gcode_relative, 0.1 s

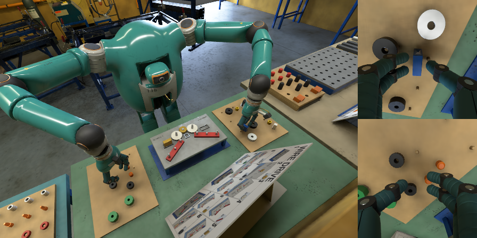R 445 -312 66, -1 0 -100, -69 72 1, 29, tips 0 -24 145, 12 22 147, -12 22 147. L 487 276 35, -1 0 -100, 21 -98 0, 26, tips 0 22 145, 12 -21 147, -12 -21 146. Base. Camera 809 -193 650, -62 26 -74, 46 89 -7

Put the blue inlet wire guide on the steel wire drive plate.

T1 G91 G1 X0.0 Y0.0 Z0.0 A0.0 B0.0 C0.0 S28.9
T2 G91 G1 X0.4 Y-0.2 Z-0.7 A0.0 B0.0 C0.0 S25.4
